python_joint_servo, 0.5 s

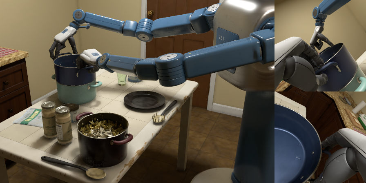R joints 59 51 -20 42 69 -74 -46, 847 -768 234, 3 -1 -100, 95 32 2, 125, tips 22 -8 177, 33 141 179, 8 135 178, -15 60 81, -32 59 74. L joints 77 -8 -97 63 43 -3 38, 744 -491 241, 21 -60 -77, -25 73 -64, 7, tips 22 -51 175, 31 -83 178, 7 -77 176, -17 -87 171, -40 -84 155. Torso joints 409. Camera 1012 1188 848, -29 -87 -41, -95 31 1
right.servo_j([1.033, 0.888, -0.344, 0.738, 1.204, -1.291, -0.811])
right.gripper.move(0.125)
right.move_thumb(0.022, -0.008, 0.177)
right.move_index(0.033, 0.141, 0.179)
right.move_middle(0.008, 0.135, 0.178)
right.move_ring(-0.015, 0.060, 0.081)
right.move_little(-0.032, 0.059, 0.074)
left.servo_j([1.344, -0.139, -1.694, 1.105, 0.743, -0.058, 0.664])
left.gripper.move(0.007)
left.move_thumb(0.022, -0.051, 0.175)
left.move_index(0.031, -0.083, 0.178)
left.move_middle(0.007, -0.077, 0.176)
left.move_ring(-0.017, -0.087, 0.171)
left.move_little(-0.040, -0.084, 0.155)
torso.move(0.409)

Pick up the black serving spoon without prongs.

right.servo_j([1.093, 0.900, -0.351, 0.760, 1.183, -1.352, -0.777])
right.gripper.move(0.136)
right.move_thumb(0.022, -0.013, 0.177)
right.move_index(0.034, 0.148, 0.177)
right.move_middle(0.009, 0.146, 0.178)
right.move_ring(-0.014, 0.055, 0.091)
right.move_little(-0.030, 0.056, 0.084)
left.servo_j([1.352, -0.098, -1.665, 1.175, 0.734, -0.097, 0.664])
left.gripper.move(0.034)
left.move_thumb(0.021, -0.038, 0.176)
left.move_index(0.030, -0.094, 0.178)
left.move_middle(0.006, -0.094, 0.177)
left.move_ring(-0.017, -0.096, 0.172)
left.move_little(-0.039, -0.098, 0.155)
